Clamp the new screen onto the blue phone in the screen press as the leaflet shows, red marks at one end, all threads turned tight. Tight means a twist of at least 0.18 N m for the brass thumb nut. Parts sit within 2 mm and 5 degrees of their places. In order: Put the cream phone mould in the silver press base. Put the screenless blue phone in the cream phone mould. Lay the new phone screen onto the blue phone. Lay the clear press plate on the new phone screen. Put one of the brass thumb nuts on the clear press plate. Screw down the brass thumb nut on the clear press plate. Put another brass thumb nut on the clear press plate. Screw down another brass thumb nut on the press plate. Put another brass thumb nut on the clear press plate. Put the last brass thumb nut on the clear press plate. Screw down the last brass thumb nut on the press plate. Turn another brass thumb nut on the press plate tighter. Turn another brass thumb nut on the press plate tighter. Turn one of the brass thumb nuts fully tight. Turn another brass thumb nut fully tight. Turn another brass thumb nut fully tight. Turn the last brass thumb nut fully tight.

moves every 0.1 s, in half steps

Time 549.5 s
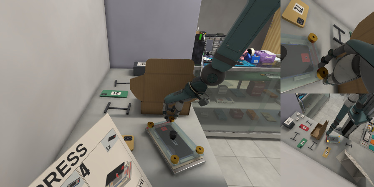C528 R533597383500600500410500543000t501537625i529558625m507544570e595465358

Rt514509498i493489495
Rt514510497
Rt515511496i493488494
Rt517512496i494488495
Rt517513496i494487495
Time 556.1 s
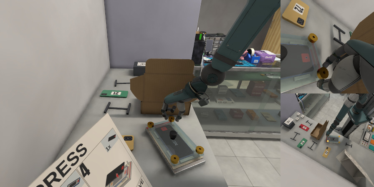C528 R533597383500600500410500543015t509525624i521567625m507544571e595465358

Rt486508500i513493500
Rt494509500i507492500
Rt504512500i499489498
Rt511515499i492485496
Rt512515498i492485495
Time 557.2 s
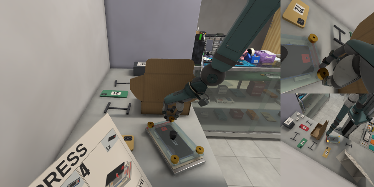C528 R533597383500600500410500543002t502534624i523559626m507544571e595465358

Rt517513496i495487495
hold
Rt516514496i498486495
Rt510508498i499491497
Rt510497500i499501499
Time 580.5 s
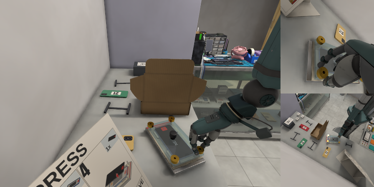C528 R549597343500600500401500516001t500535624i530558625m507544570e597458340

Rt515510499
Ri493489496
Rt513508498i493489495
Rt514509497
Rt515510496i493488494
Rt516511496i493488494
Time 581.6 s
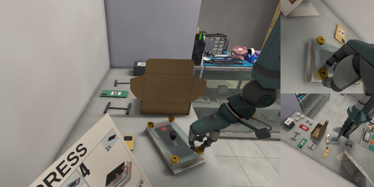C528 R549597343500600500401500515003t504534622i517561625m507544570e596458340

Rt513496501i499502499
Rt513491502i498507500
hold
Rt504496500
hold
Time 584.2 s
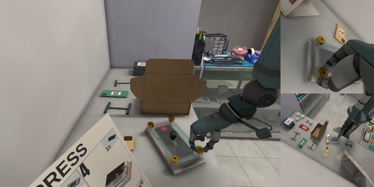C528 R549597343500600500401500516009t515529624i516563626m507544565e597458340

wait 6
Rt501514496i502487496m500500501
Rt500500499i500500499m500500502
Rt499495500i500505500m500500503
Rt495496500i504503500
Rt490499500i510500500m500500502
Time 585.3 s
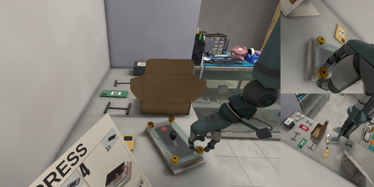C528 R549597343500600500401500516015t512525624i518567625m507544566e597458340

Rt486505500i514495500m500500502
Rt487507500i512493500m500500502
Rt496509500i505491499
Rt505513499i496488497m500500502
Rt513516498i492484495
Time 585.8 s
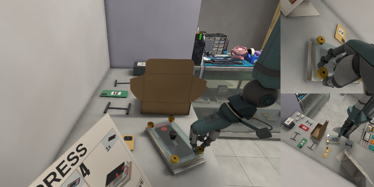C528 R549597343500600500401500516001t501535624i530558625m507544568e597458340

Rt514510499i492487496
hold
Rt513509498i493488495
Rt514509497
Rt515510496i493487494
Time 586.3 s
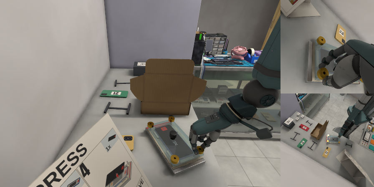C528 R549597343500600500401500515001t502535623i526558626m507544569e597458339

Rt516511496
Rt517512496i493487494m500500501
Rt518513496
Rt518514496
Rt513497501i496502500
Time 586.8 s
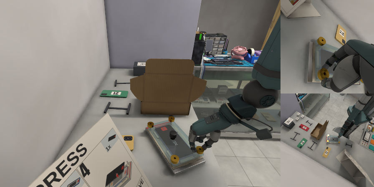C528 R549597343500600500401500515006t504531623i517562625m507544570e596458339

Rt513495501i498504500
Rt510493501i499506500
Rt502496500i501504500
Rt492499500i507501500
Rt486504500i513496500
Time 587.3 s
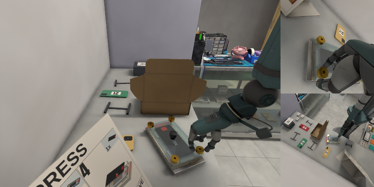C528 R549597343500600500401500516016t511525624i519567626m507544570e597458340

Rt485508500i514493500
Rt491509500i509492500
Rt501511499i500489498
Rt510514499i494485496
Rt513515498i492484495
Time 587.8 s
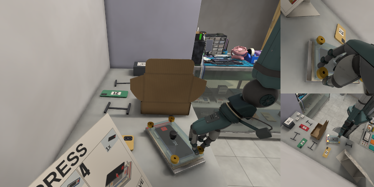C528 R549597343500600500401500516000t502536624i529557625m507544570e597458340

Rt513509499i493488496
Rt513509498i493488495
Rt513509497i492488494
Rt514510497
Rt515511496i493487494
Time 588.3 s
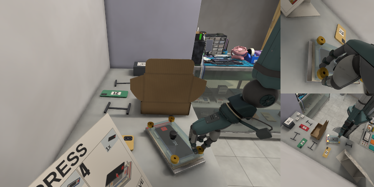C528 R549597343500600500401500516002t504534624i525559626m507544570e597458340

Rt515513496i494486494
Rt516513495
Rt516514495i496485494
hold
Rt512511498i498488496
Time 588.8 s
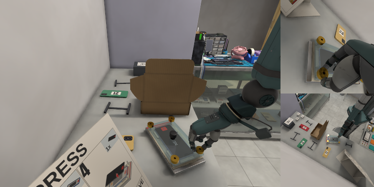C528 R549597343500600500401500515006t506532623i516562625m507544570e596458340

Rt510501500i499498499
Rt510493501i499506500
hold
Rt506496501
Ri500502500
Rt499499500i501501500
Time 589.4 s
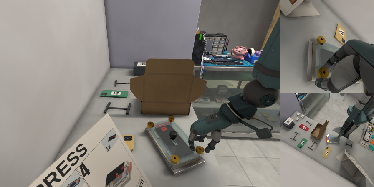C528 R549597343500600500401500516015t516525624i515567625m507544570e597458340

Rt500501500i500499500
Rt499500500i500501500m500500502
Rm499499503
Rm499499503
R500490500t500497500i500503500m499500502
R497468501i500503500
R486454508500502500500
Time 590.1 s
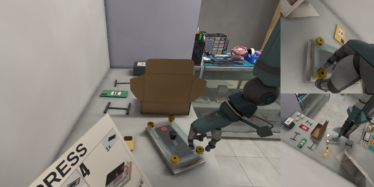C528 R549594343500600500401500516019t515523624i515571625m506543574e599456339

R462460524500504500500
R441474539500506500500
R429488548500508500500
R428496552500508500500
R430500553500508500500
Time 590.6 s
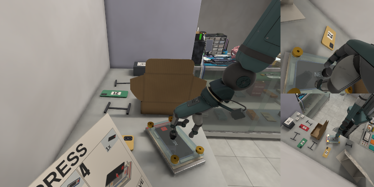C528 R536588351500600500402500521020t515522624i515572625m506544574e600456342

R432500557500510500500
R434500558500510500500
R437500560502508501500
R438502563501508503500
R445510560501508503500
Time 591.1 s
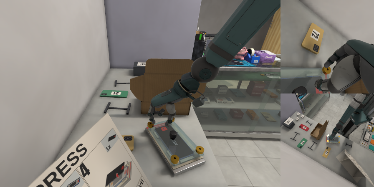C528 R519588366501600500404501528020t515522624i515572625m506544574e593463349

R458528545500506500500
R475540529500504500500
R489538514
R497526505
R502514501
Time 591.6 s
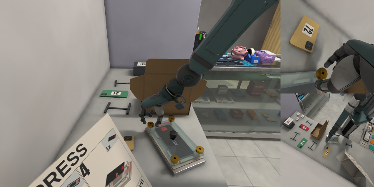C528 R511597374501600500405501532020t515522624i515572625m506544574e587471353

hold
hold
hold
Rt500505500i500495500
hold
Rt500505500i500495500
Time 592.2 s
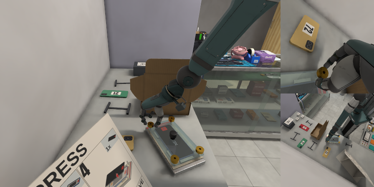C528 R511597374500600500405500532016t515525624i515569626m506544574e586472353

Rt500504500i500494500
Rt500504500i500495500
Rt500504500i500494500
Rt500502499i500496499
Rt501508498i501491497m500500498
Rt501514496i502486495m500500497
Rt501515496i502484495
Rt501516495m500500497
Rm500500497
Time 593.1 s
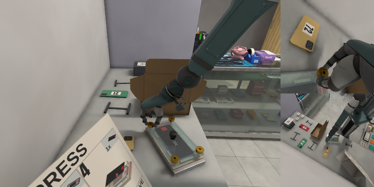C528 R511597374500600500405500532009t515529624i515563625m506544571e586472353

Rm500500497
Rt502515496i503484495m500500497
hold
Rm500500497
hold
Rm500500497
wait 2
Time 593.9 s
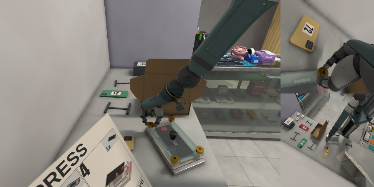C528 R511597374500600500405500532009t515529624i516563626m506544564e586472353

Rm500501498
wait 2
Rt501511497i501489497m500499502
Rt500498500i500502500m500499503
Rt499495500i501505500m500499503
Rt495497500i506503500m500500503
Rt489501500i511499500
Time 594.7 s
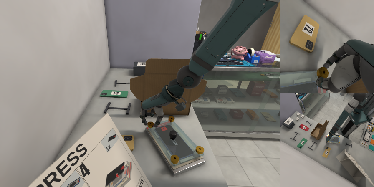C528 R511597374500600500405500532013t514526624i517566626m506544565e586472353

Rt486506500i514494500m500500502
Rt489508500i510492500m500500502
Rt497509500i502491499
Rt507513499i495487497
Rt512515498i491484495m500500501
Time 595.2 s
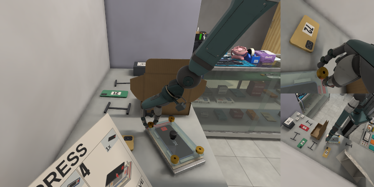C528 R511597374500600500405500532000t502536624i530557625m506544569e586472353

Rt514509499i493488496
Rm500500501
Rt514509498i494488495
Rt513511496i493487494
Rt514512496
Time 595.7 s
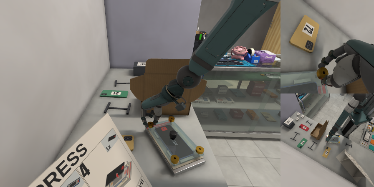C528 R511597374500600500405500532002t504534624i526558626m506544570e586472353

Rt515512495i493487493
Rt516513496i494486494m500500501
Rt517514495i494486494
hold
Rt513497501i497502500
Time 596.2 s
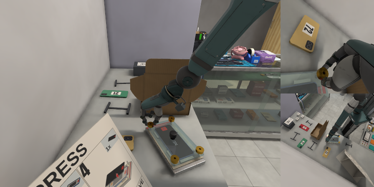C528 R511597374500600500405500532005t505533623i517561625m506544570e586472353

Rt511493501i499505500
Rt510493501i499506500
Rt503497500i503504500
Rt492500500i509500500
Rt486504500i514496500
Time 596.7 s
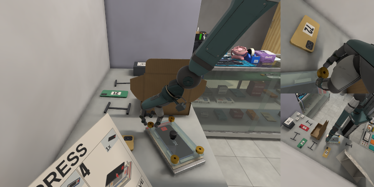C528 R511597374500600500405500532015t515525624i517567626m506544571e586472353

Rt485507500i513493500
Rt492509500i507492500
Rt502512499i498488498
Rt511515498i492484495
Rt513515498i492484495
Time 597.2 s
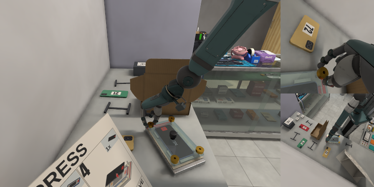C528 R511597374500600500405500532000t502536624i530557625m506544571e586472353

Rt513509499i493488496
Rt513509498i493488495
Rt514510497
Rt515511497i493487494
Rt516512496
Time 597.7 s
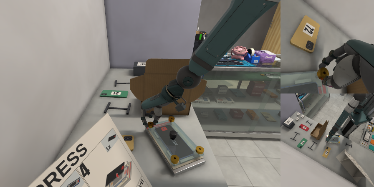C528 R511597374500600500405500532001t503535623i525558626m506544571e586472353

Ri494487494
Rt517513496i494486494
Rt518514495
hold
Rt512508498i500490497
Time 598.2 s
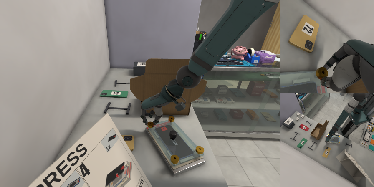C528 R511597375500600500405500532004t506533623i516561626m506544571e586472353

Rt510498500i499500499
R504498498500500500500t511492501i499507500
Rt510493501i499506500
hold
R501500503t500498500i501501500
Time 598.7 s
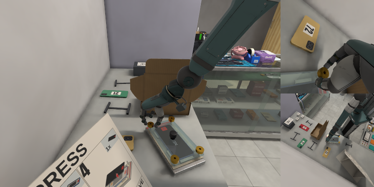C528 R511597374500600500405500532015t516525624i515567626m506544571e586472353

hold
Rt500501500i499500500
Rt500501501i500501500m500500502
hold
Ri500501500m500500502
R501486498t499496500i499504500m500500502
R502462497
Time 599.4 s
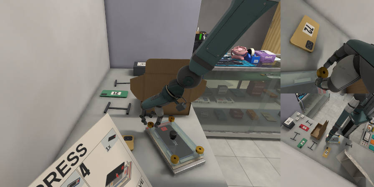C528 R511596374500600500405500532016t516525625i515569626m506544573e587471353

R506450478500496500500i500503500
R515460446500490500500t500499500i500501500m500500501
R520478421500486500500
R524492414500484500500
R530498413500484500500
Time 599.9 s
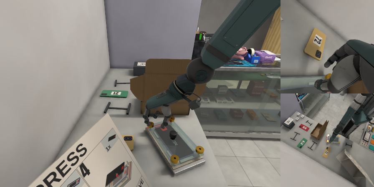C528 R515588360500600500403500523021t515522624i515572626m506544574e592463345

R533500412498484499500
R535502411498484499500
R539502414500484500500
R537512424500484500500
R531530442500488500500
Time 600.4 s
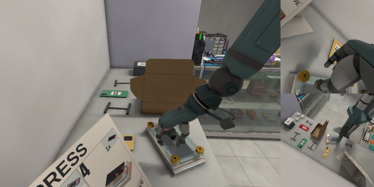C528 R525589339499600500400499509021t515522625i515572626m506544574e595459336

R519542462498492499500
R509540482
R501526494
R501512498
hold
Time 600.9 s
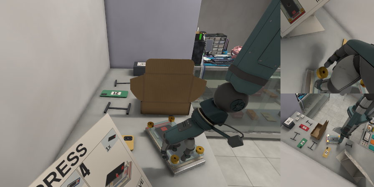C528 R527597334500600500400500506021t515522625i515572626m506544574e590463335

hold
hold
Rt500506500i500494500
hold
Ri500494500
Rt500505500i500494500
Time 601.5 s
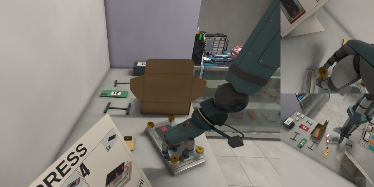C528 R527597334500600500400500506013t515527625i515567626m506544574e590463335

Rt500504500i500498500
Rt500501499i500497499
Rt500506498i501492497m500500499
Rt501512497i502486496m500500497
Rt501516496i502483495
Ri503484495m500500497
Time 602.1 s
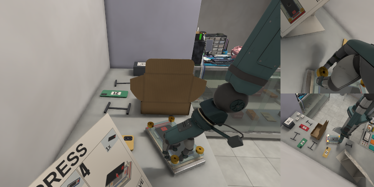C528 R527597334500600500400500506010t515529624i515564625m506544572e590463335

Rm500500497
Rm500500497
Ri502484495m500500497
hold
Rt502514496m500500497
Rt502510497i502489497m500500497
Rt502511497i502487497m500500497
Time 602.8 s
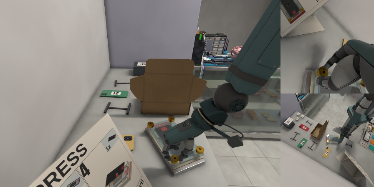C528 R527597334500600500400500506009t515530624i515564625m507544566e590463335

Rt502513496i502486496m500500497
Rt502511497i502487496
Rt502513496i503485495m500501498
Rt502515496i503484495
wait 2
Rt501508498i501492498m500500501
Rt500496500i500504500m500500502
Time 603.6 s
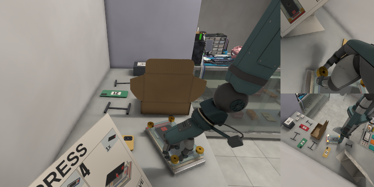C528 R527597335500600500400500506010t515529624i515565626m507545563e590463335

Rt498495500i501505500m500499503
Rt493497500i507502500m500499503
Rt488502500i512498500m500500503
Rt486506500i514493500
Rt490508500i509492500m500500502
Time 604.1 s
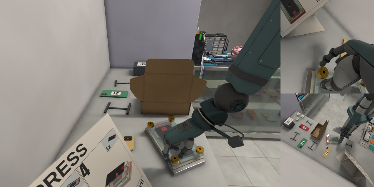C528 R527597334500600500400500506010t502529624i529564626m507545567e590463335

Rt499510500i501490499
Rt508514499i494486497
Rt513516497i492484494m500500501
Rt514509499i493487496
Rt514509498i493488495
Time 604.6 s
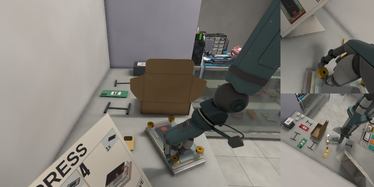C528 R527597334500600500400500506001t502536624i528559626m507544569e590463334

Rt514509498
Rt515510497i493487494
Rt515512496i493487494
Rt516512496
Rt516513495i495486494m500500501
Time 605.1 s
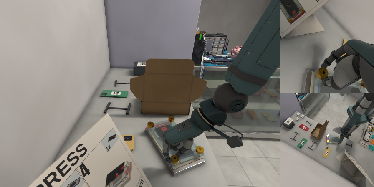C528 R527597334500600500400500506003t503535623i521562626m507544569e590463335

Rt517513496
Ri498485495
Rt513495502i496503500
Rt514492502i497506500
Rt511493501i497506500
